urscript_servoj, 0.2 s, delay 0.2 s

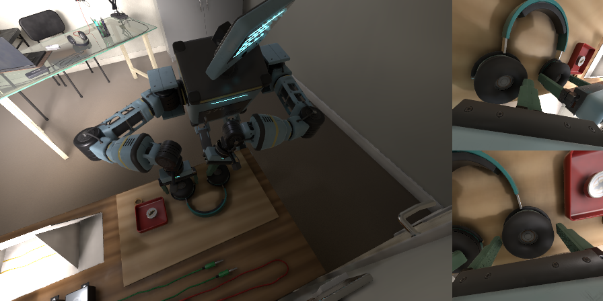R joints 118 66 -79 127 -89 97 -121, 418 -294 49, 0 -2 -100, 4 -100 1, 110. L joints 118 3 -81 101 80 -69 100, 414 -172 75, 3 -51 -86, 4 -86 51, 0. Torso joints 283. Base. Camera 865 -225 776, -60 17 -78, 33 94 -5
servoj([2.0598, 1.1535, -1.3734, 2.2228, -1.5577, 1.6854, -2.1206]) # right
rq_move(1) # right
servoj([2.0632, 0.0475, -1.4174, 1.7566, 1.3882, -1.2075, 1.7479]) # left
rq_move(255) # left
set_torso([0.283])
set_base([0.000, 0.000, 0.0000])

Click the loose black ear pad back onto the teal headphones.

servoj([2.1379, 1.1748, -1.2949, 2.2071, -1.4380, 1.7823, -2.1419]) # right
rq_move(0) # right
servoj([2.0860, 0.0477, -1.3988, 1.7615, 1.4189, -1.2506, 1.7536]) # left
rq_move(254) # left
